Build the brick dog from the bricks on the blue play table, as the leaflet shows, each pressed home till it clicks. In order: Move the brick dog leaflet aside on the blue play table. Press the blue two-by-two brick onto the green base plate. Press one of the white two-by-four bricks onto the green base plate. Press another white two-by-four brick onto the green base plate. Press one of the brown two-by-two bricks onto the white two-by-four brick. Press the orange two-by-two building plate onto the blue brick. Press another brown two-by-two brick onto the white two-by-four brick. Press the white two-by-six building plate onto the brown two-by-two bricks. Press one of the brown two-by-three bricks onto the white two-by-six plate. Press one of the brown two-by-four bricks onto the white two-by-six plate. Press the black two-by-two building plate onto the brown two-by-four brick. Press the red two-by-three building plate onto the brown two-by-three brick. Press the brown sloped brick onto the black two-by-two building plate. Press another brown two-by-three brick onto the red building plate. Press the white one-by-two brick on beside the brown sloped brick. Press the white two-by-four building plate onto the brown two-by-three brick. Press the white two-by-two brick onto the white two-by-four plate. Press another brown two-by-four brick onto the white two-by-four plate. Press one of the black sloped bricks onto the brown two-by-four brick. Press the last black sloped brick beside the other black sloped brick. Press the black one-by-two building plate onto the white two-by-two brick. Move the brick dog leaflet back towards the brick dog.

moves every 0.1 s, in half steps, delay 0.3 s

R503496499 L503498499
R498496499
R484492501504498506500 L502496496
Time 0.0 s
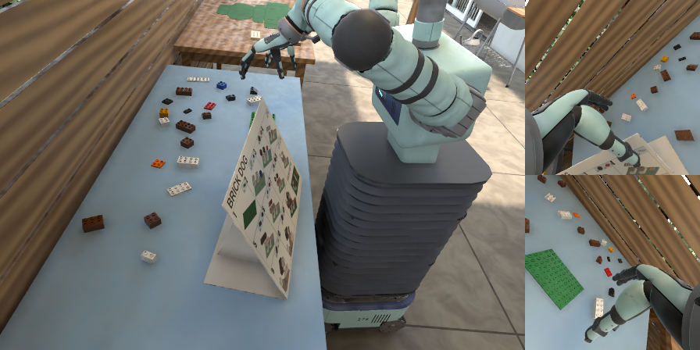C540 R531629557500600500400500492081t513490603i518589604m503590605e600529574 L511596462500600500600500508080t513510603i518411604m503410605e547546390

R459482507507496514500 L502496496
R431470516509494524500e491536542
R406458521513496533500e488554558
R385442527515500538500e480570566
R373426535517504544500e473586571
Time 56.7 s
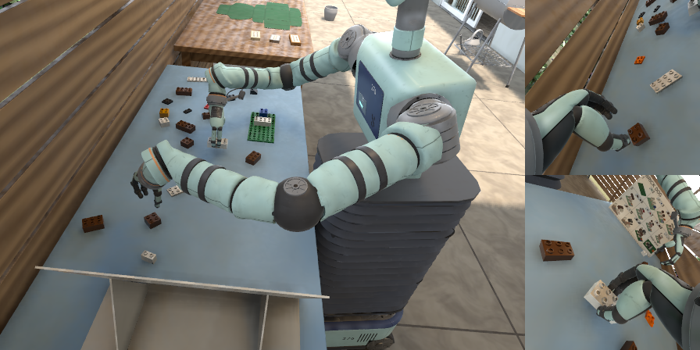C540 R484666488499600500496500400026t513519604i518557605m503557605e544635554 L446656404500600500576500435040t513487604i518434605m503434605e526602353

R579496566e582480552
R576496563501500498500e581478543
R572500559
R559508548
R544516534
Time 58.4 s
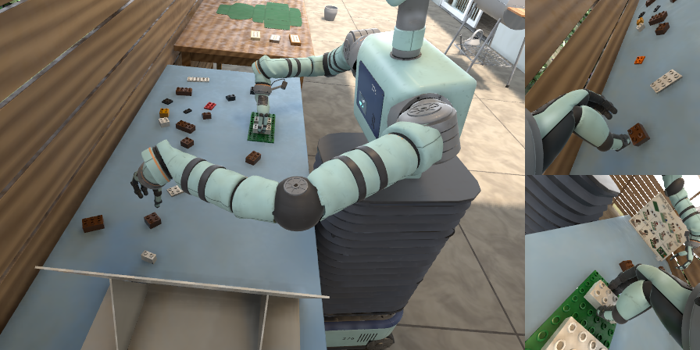C540 R517670516500600500495500400026t513519604i518557605m503557605e580630572 L446656404500600500576500435040t513487604i518434605m503434605e526602353

R503504499
hold
hold
hold
R502504501t503529490i499482494m501490496
R502510501t503530489i499481494m501489496
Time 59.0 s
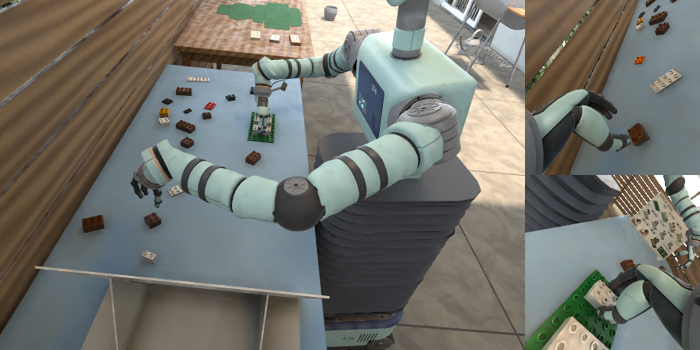C540 R517671516500600500495500400026t513519604i518557605m503557605e580631572 L446656404500600500576500435040t513487604i518434605m503434605e526602353

R502516501
R502520501
R502524501
R502524501
R502526501
R502528501
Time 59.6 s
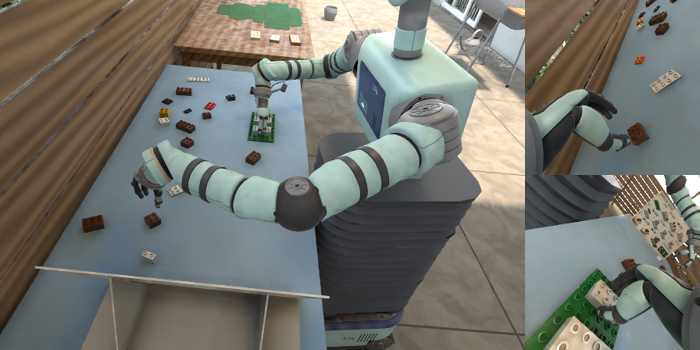C540 R517673516500600500495500400026t513519604i518556605m504557605e580631571 L447656404500600500576500435040t513487604i518434605m503434605e526602353

hold
hold
R501512503
R501500503t502524493i500486495m500493498e502506496
R501498503t501508499i500495499m500497500
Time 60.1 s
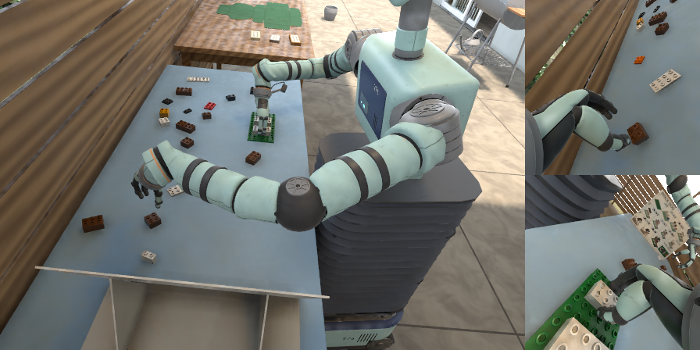C540 R517673515500600501495501400025t513518604i517555605m504556604e580631571 L447656404500600500576500435040t513487604i518434605m503434605e526602353

Rt500499500i499500500m500500499
Rt499498500i499501500m500501500
Rt500498500i500501500m500502500
Rt500498500i500502500m500502500
Rt500495500i500507500m500506500
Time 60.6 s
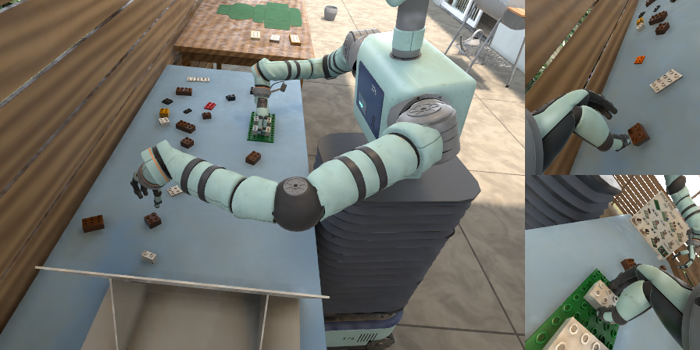C540 R517672516500600500495500400029t513516604i517557605m504557605e580632571 L446656404500600500576500435040t513487604i518434605m503434605e526602353

Ri500510500m500507500
Rt500498500i500511500
Ri501509499m499504500
R503496499i500504500
R503484499i500499500
R501472498i500497500
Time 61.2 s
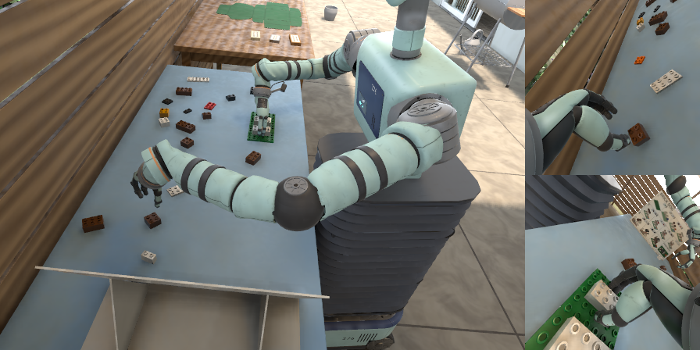C540 R517673516500600500495500400042t513511604i517567605m504565605e580632571 L446656404500600500576500435040t513487604i518434605m503434605e526602353

R489468495i500497500
R472466489500502500500t500498500i500500501m500502500
R446474479500510500500i500501500
R423484470500518500500t500499500i500501500e428516475
R410490466500524500500
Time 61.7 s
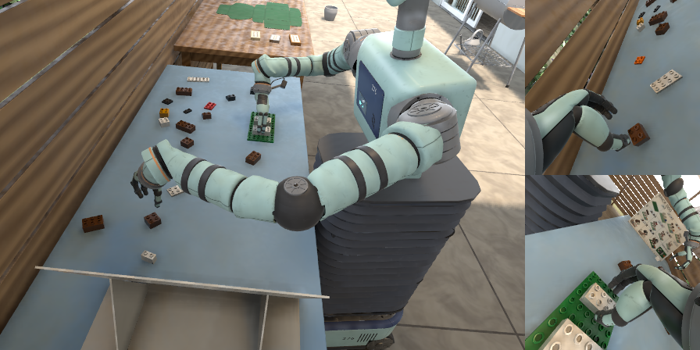C540 R515667515500600500495500400043t513512604i518567605m503566605e576628573 L446656404500600500576500435040t513487604i518434605m503434605e526602353

R404494463499526502500
R403494462501526503500
R404494463501528503500e425516449
R404494463499528502500e429516444
R404494463501528503500e430508442
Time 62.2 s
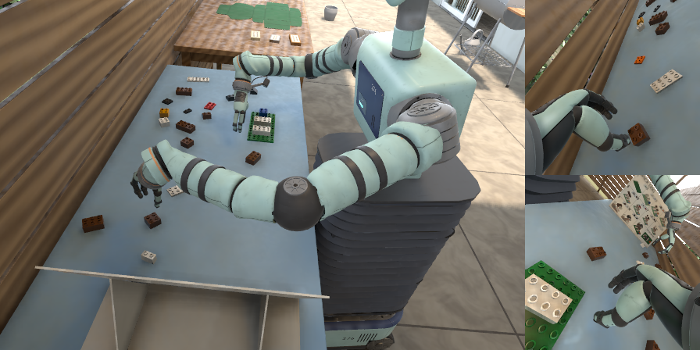C540 R492665506501600500476500403045t513510604i518568605m503568605e555632564 L446656404500600500576500435040t513487604i518434605m503434605e526602353

R407494462501526503500
R411496464500524504500
R425502471500518504500
R442506477501512503500
R463508485
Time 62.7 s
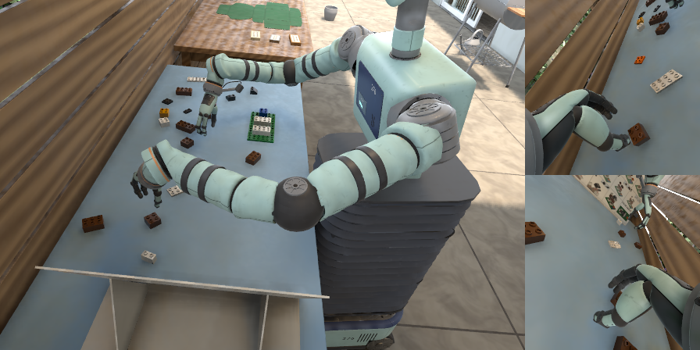C540 R466664496501600500453501412045t513510604i518568605m503568605e536632549 L446656404500600500576500435040t513487604i518434605m503434605e526602353

R482508491
R495504497
hold
hold
R503498499
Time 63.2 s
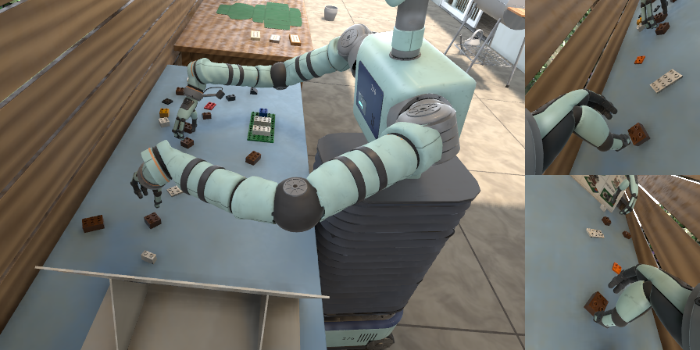C540 R454666492501600500447501415045t513510604i518568605m503568605e530632541 L446656404500600500576500435040t513487604i518434605m503434605e527602352

hold
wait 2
R502504501
R502512501
R503516499
R503518499
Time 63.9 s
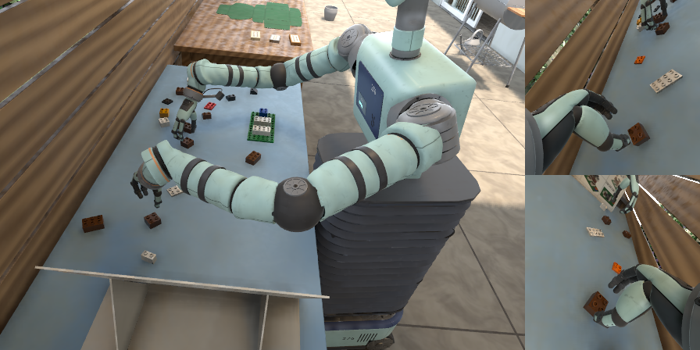C540 R454667492500600500447500415045t513510604i518568605m503568605e531632541 L446656404500600500576500435040t513487604i518434605m503434605e527602352

R502518501500502500500
R502516501t500503500i500497500m500498500
R503510499t500505500i500495500m500495500
R503506499t500505500i500495500
Rt500505500i500495500m500496500
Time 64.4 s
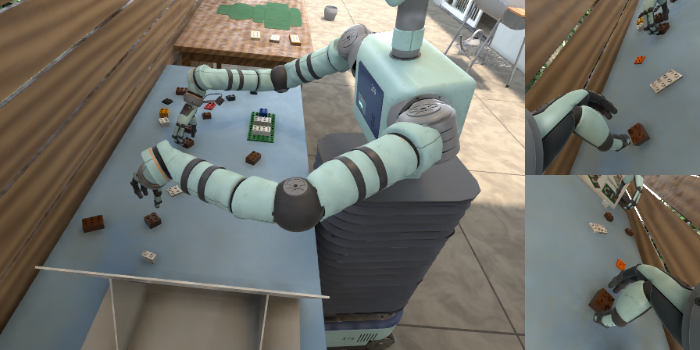C540 R454672492500600500446500416045t513510604i518568605m503568605e532634540 L446656404500600500576500435040t513487604i518434605m503434605e526602353

Rt500504500i500495500m500496500
Rt500504500i500495500m500496500
Rt500504500i500495500m500496500
Rt500504500i500495500m500496500
Rt500499500i500501500m500496500
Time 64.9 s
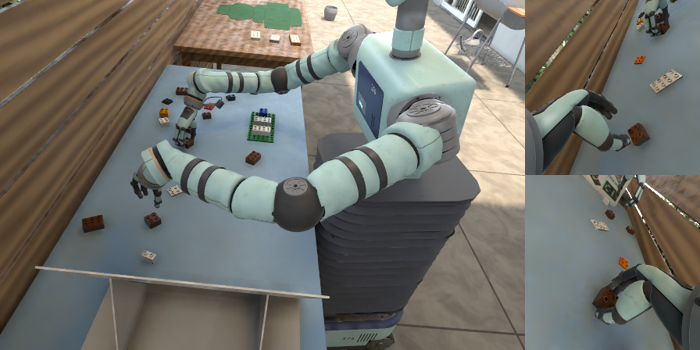C540 R454674492500600500446500416032t513517604i518561605m503562605e532635540 L446656404500600500576500435040t513487604i518434605m503434605e527602352

Rt500506499i500496499m500499500
R503486499t501516496i500490497m500497499
R504474500t502526492i499484495m500494498
R518468509500498500500t502526492i499484495m500493497
R536468522500496500500i499483495m501491497
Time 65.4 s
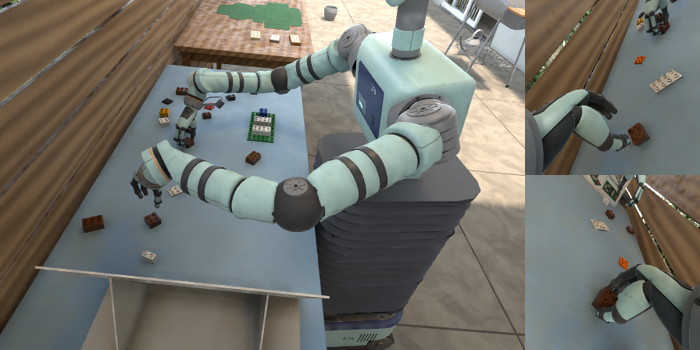C540 R454673492500600500446500416028t513518604i518558605m503559605e532634540 L446656404500600500576500435040t513487604i518434605m503434605e526602353

R560472537500490500500
R578480546500482500500t503525492e552504554
R586484552498478499500
R588488553499478497500
R590490552499476497500
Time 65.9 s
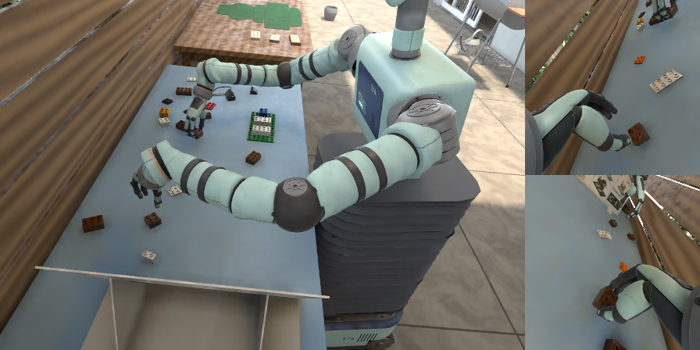C540 R465666499499600501453500412026t513519604i518558605m504558605e540634551 L446656404500600500576500435040t513487604i518434605m503434605e527602352

R590488552499476497500
R590488554501476498500e566482547
R590490554501476498500e567480541
R590490554499476497500e568474539
R590488552499476497500e570470535
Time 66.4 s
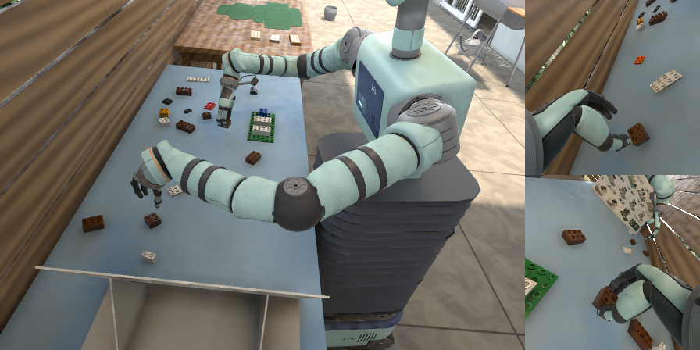C540 R489663514499600500472500404026t513519604i518558605m504558605e559630567 L446656404500600500576500435040t513487604i518434605m503434605e526602353

R587490550501478498500e568472530
R580494547501482498500e565476522
R564502537499488497500
R547510527
R527516513501498498500
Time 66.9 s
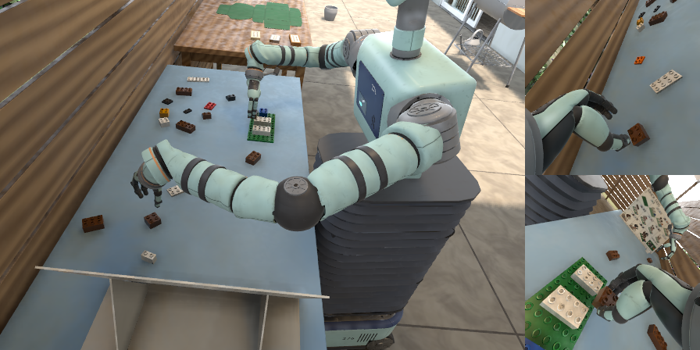C540 R512661528499600500492500400026t513519604i518557605m504558605e580623576 L446656404500600500576500435040t513487604i518434605m503434605e526602353

R510516502
R503510499
R503500499501500498500
R503496499
hold
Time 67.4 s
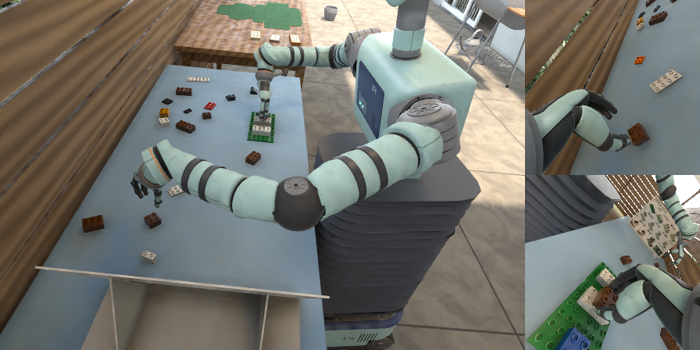C540 R518665532500600500494500400026t513519604i518557605m504558605e586623577 L446656404500600500576500435040t513487604i518434605m503434605e526602353

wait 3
R501496498
hold
hold
R501498498
R499500497500502500500
R499500497
R501500498501502503500
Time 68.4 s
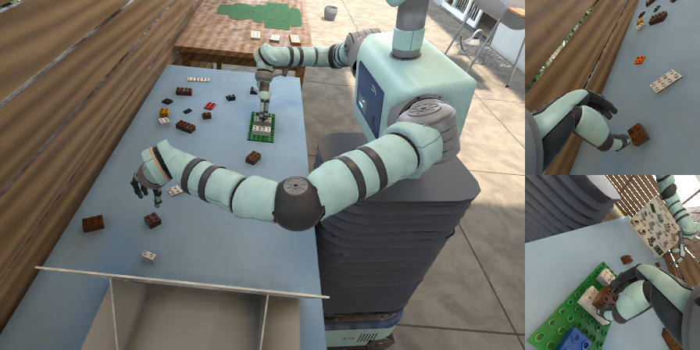C540 R518665532500600500494500400026t513519604i518557605m504558605e586623577 L446656404500600500576500435040t513487604i518434605m503434605e526602353

R501502498
R503504499500500500500
hold
hold
hold
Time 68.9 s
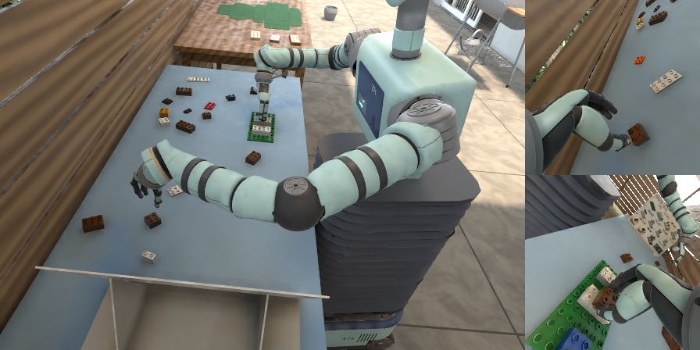C540 R518667532500600500493500400026t513519604i518557605m504558605e586624576 L446656404500600500576500435040t513487604i518434605m503434605e526602353

R502498501
R502496501
Rt504526491m499492497
R504496500500502500500
R504498500
R503502499
hold
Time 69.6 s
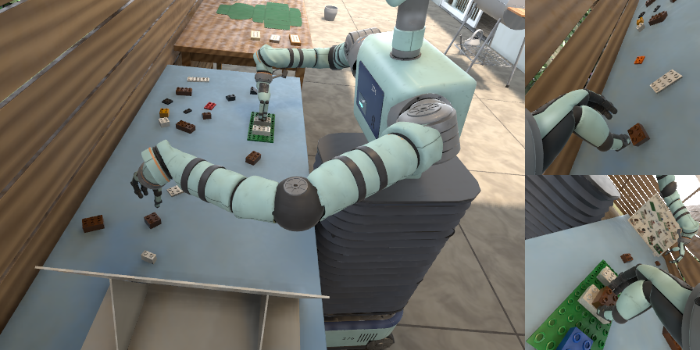C540 R518666532500600500492500400026t514520604i517558605m503558605e586624576 L446656404500600500576500435040t513487604i518434605m503434605e526602353

hold
hold
R501498498
R501494498
R500494500500494500500
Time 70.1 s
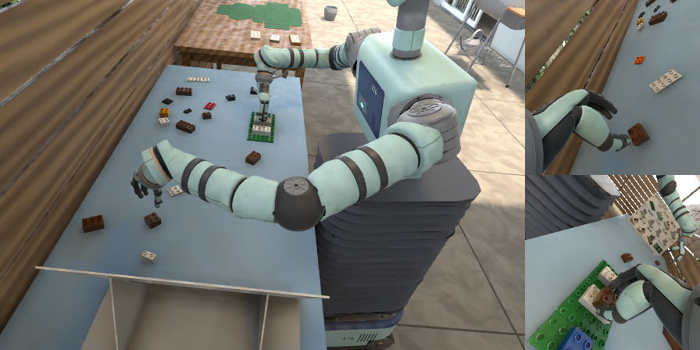C540 R518667532500600500492500400026t513520604i517558605m503558605e586624576 L446656404500600500576500435040t513487604i518434605m503434605e526602353

R502494501500490500500
R503498499t501525491
R503502499500498500500
R503502499
hold
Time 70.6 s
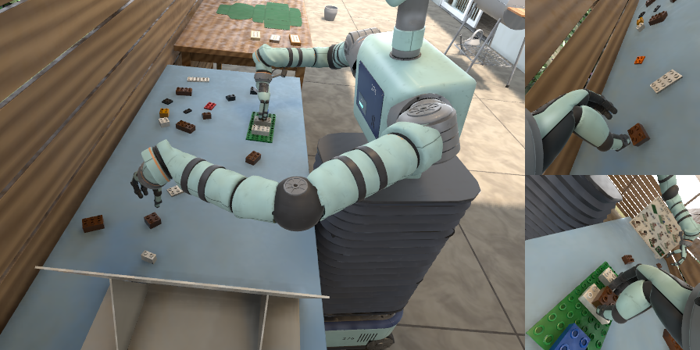C540 R518666532500600500497500400026t514520604i517558605m503558605e585623577 L446656404500600500576500435040t513487604i518434605m503434605e526602353

hold
R503504499t501527491i500481494
R503508499500502500500t501528490i500480493m501491497
R502510501
R502514501
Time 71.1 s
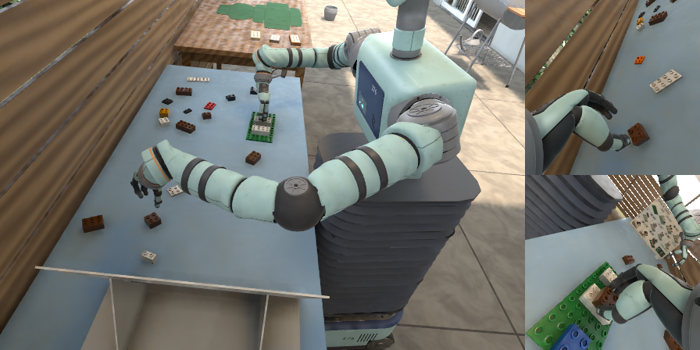C540 R518667532500600500497500400026t514520604i517558605m502558604e585624576 L446656404500600500576500435040t513487604i518434605m503434605e526602353

R502514501
R503516499
hold
hold
hold
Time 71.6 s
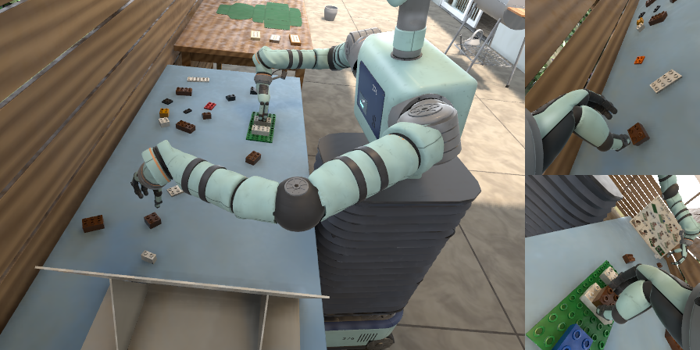C540 R518668532500600500496500400026t514519604i518557605m503557604e585625576 L446656404500600500576500435040t513487604i518434605m503434605e526602353

R504506502
R504498502t501523493i499486496m501494499
R502498501t500508499i500495499m500498500
Rt500499500i500500499m500500499
Rt500498500i500501500m500501499
Rt500498500i500501500m500502500
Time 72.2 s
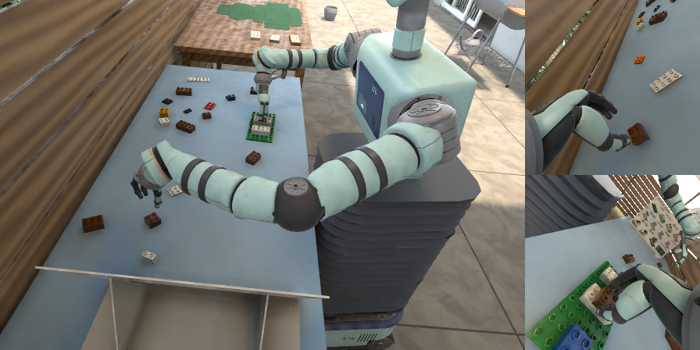C540 R517668532500600500496500400026t514519604i518558605m503558605e585624576 L446656404500600500576500435040t513487604i518434605m503434605e526602353

Rt500498500i500502500m500502500
Rt499494500i500505500m500506501
Ri500508500m500507501
Rt499496500i500506500m500505501
Rt499499500i500503500
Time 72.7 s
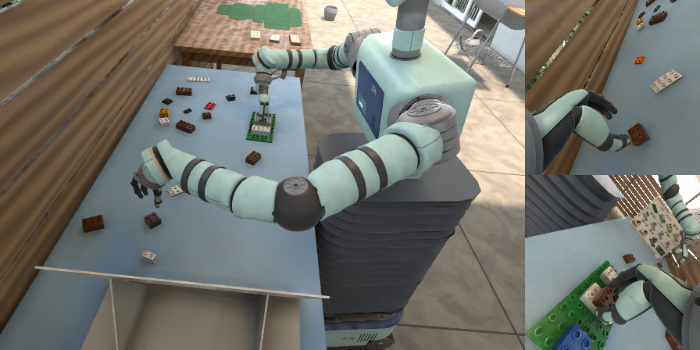C540 R518668532500600500496500400033t514515604i518561605m503561604e585624576 L446656404500600500576500435040t513487604i518434605m503434605e526602353

R503494499m500501500
R503484499t499501500
R501472498e494492504
R494454493500504500500
R485442484500510500500
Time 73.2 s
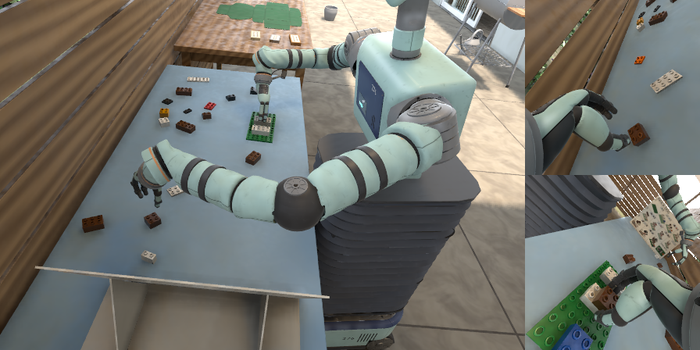C540 R518667532500600500496500400042t513512604i518567605m503566605e585623577 L446656404500600500576500435040t513487604i518434605m503434605e526602353

R474448475500520500500
R463460467500530500500
R455472463500534500500
R453478460500536500500
R450484456500536500500e451510488
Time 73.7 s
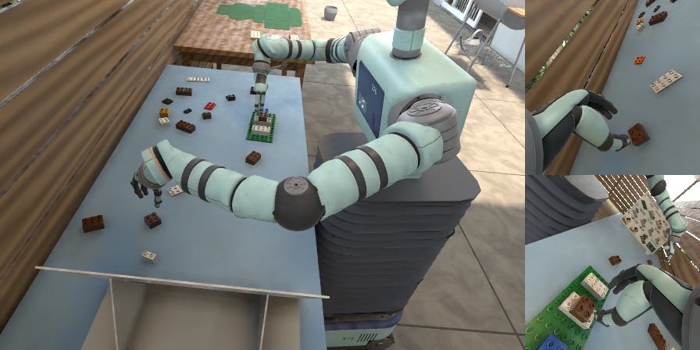C540 R512655527501600500482501402042t513512604i518567605m503566605e580618579 L446656404500600500576500435040t513487604i518434605m503434605e526602353

R450486456502536501500e448514484
R452488457502536501500
R453490460500534500500
R458490462499528502500
R464490468499520502500
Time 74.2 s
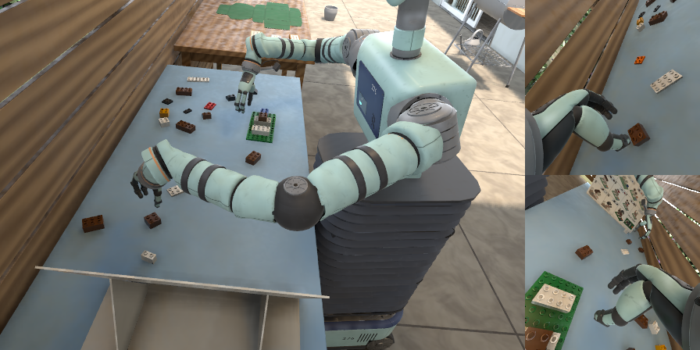C540 R498651516502600502450503413042t513512604i518567605m503566605e567619576 L446656404500600500576500435040t513487604i518434605m503434605e526602353

R474492476499512502500
R484496483
R494498490
R499496497500500500500
hold
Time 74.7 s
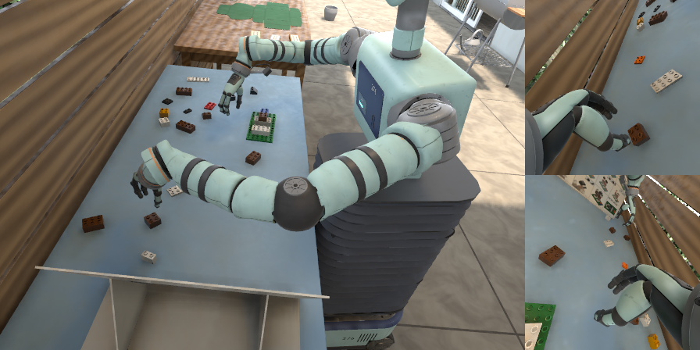C540 R489650508502600501437502423042t513512604i518567605m503566605e557620572 L446656404500600500576500435040t513487604i518434605m503434605e526602353

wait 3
Rt500499500i500501500
Rt500495501i499507501m500492497
Rt500487501i497514501m501478484
Rt500481499i495519499m502472468
Rt500482498m502479463
Ri497509498m501492476
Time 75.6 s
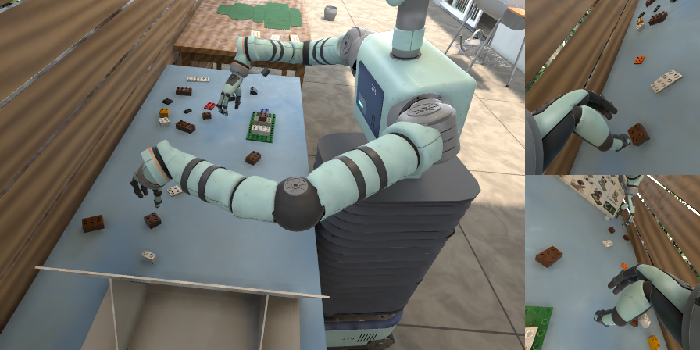C540 R489650508503600501437502423044t512510605i518570606m503563604e557620572 L446656404500600500576500435040t513487604i518434605m503434605e526602353

Ri499504499m500497489
Rm500499495
Rm500499496
R498498495t500508500i500495501
R490502489500502500500t500511497i500490499
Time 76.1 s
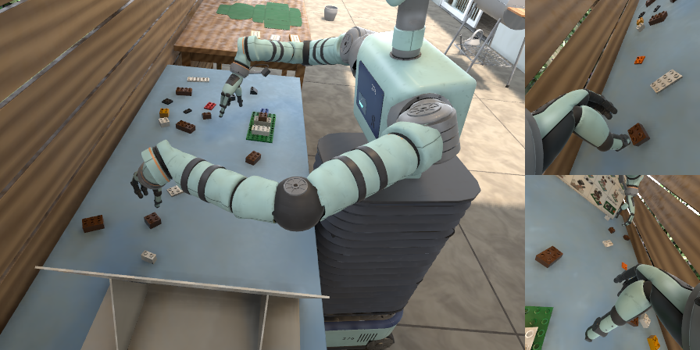C540 R489650508503600501437502423061t512490603i513589604m505537566e557620572 L446656404500600500576500435040t513487604i518434605m503434605e526602353

R476506480500508500500t500512494i500489496
R462510469500516500500t500512488i500488488
R455512461500524500500t500512489i500489488e454528458
R455512461500530500500t500505496i500494495e455528454
R456512461502534501500t500506498i500496500m500500499e457524455
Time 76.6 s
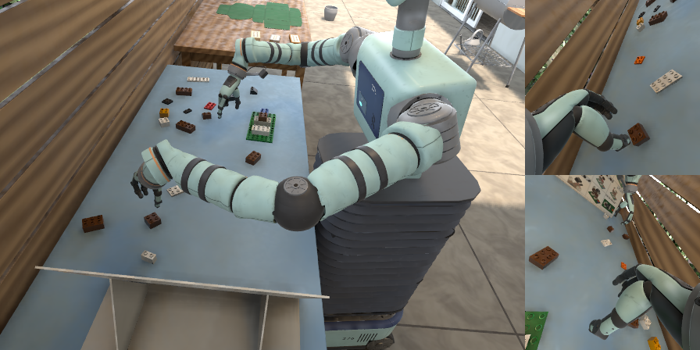C540 R485651505503600501433503425043t513501600i513577602m505537563e551623568 L446656404500600500576500435040t513487604i518434605m503434605e526602353

R456512461502536501500t500500498i500500498
R456514461500536500500t500502498i500498497
R456514461499536502500t500501498
R455512461499536502500t500504499i500497498
R456512461500536500500t500501500i500499500
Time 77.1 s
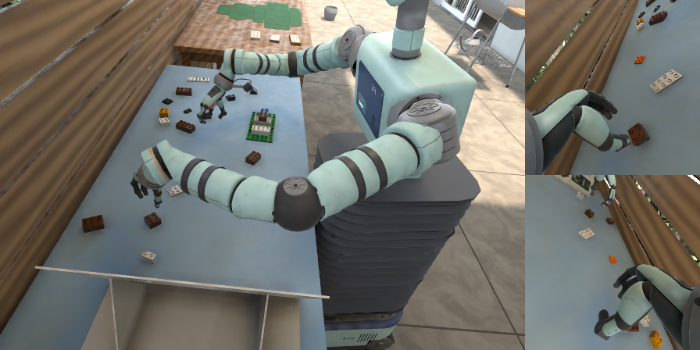C540 R472656494505600501415504448029t513511592i513568593m505537562e540629555 L446656404500600500576500435040t513487604i518434605m503434605e526602353

R456514461500536500500
R455514463500534500500t500499500
R456514461500534500500
R456514461499536502500
R455514463499536502500
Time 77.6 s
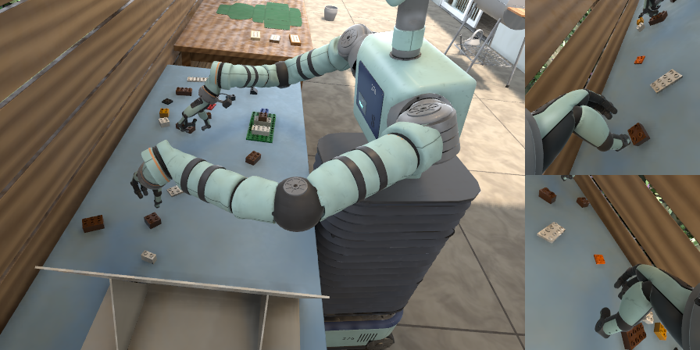C540 R459661483506600499402505479026t513513591i513566592m505537562e530632539 L446656404500600500576500435040t513487604i518434605m503434605e526602353

R457514464500536500500
R458512462500534500500
R458512462499534502500
R457514464501528503500
R460514468499520502500
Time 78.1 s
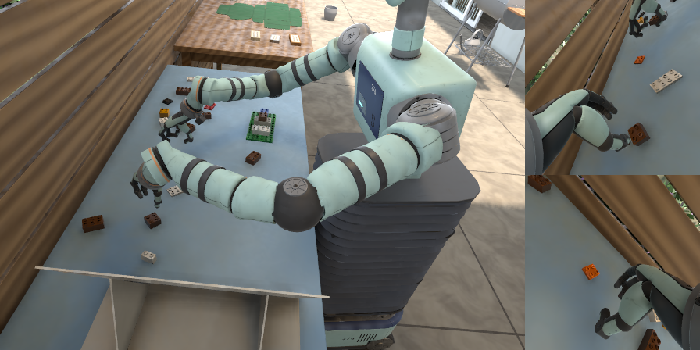C540 R447666473506600496401507512027t513512591i513566592m505537562e521631520 L446656404500600500576500435040t513487604i518434605m503434605e527602353

R468510474499512502500m500500501
R479504483
R491500491
hold
hold
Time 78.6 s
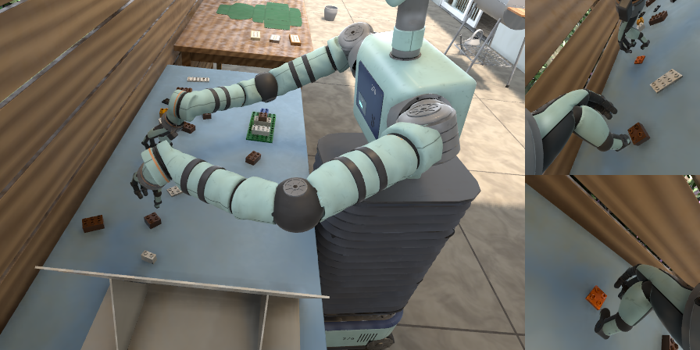C540 R436670464506600495405507531027t513512591i513566592m505536562e516624504 L446656404500600500576500435040t513487604i518434605m503434605e527602352

hold
hold
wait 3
R505496504
hold
hold
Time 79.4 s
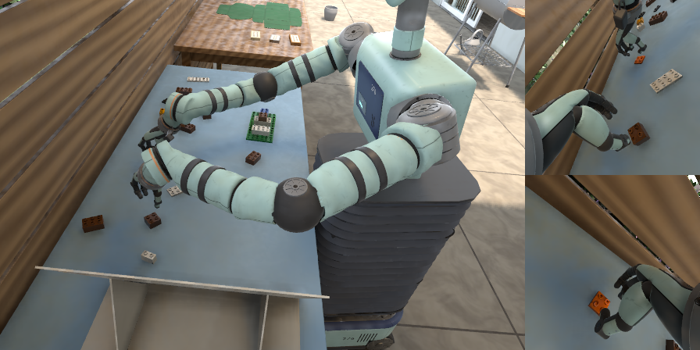C540 R435670463505600495405506531027t513512591i513566592m505536563e516624503 L446656404500600500576500435040t513487604i518434605m503434605e527602352

hold
R504506502
R505516503
R505522504500502500500
R505526504
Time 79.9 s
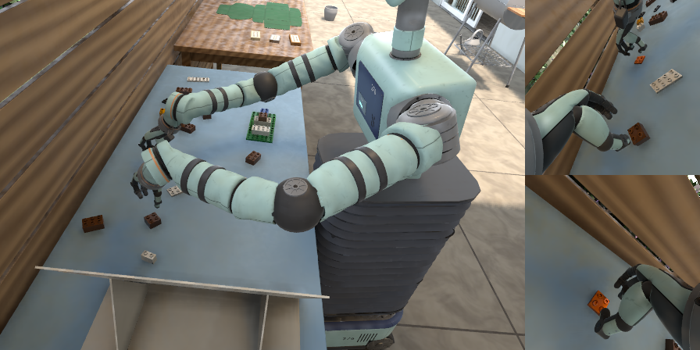C540 R435671463505600495405506531027t513512591i513566592m505537563e516625504 L446656404500600500576500435040t513487604i518434605m503434605e527602352

R505524503
R504520502t500503500i500497500
R504514502t501505500i501495500
R504508502i501495500
Ri501495500
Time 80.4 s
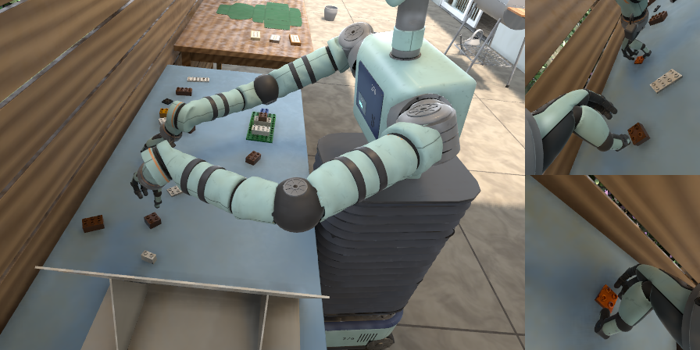C540 R436678464505600495405506532026t513513591i513566592m505537563e517626503 L446656404500600500576500435040t513487604i518434605m503434605e527602352

Ri500495501
Rt500501500
Rt500502500i500496501
Rt500499500i500500501
Rt500501499i500498500m500500498
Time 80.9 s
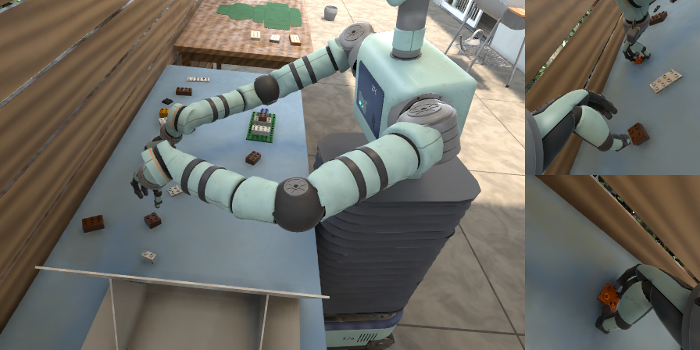C540 R435679464504600495405506532018t514518591i514559591m505536563e517626502 L446656404500600500576500435040t513487604i518434605m503434605e526602353

R506500501t500504499i501496499m500500497
R506490501i501495499
R504474502t501506499i501494499m500500497
R505446503i501494499m500500497
R507422503t501507498
R513410510i501493498m500500497e490484522
R518404518500498500500
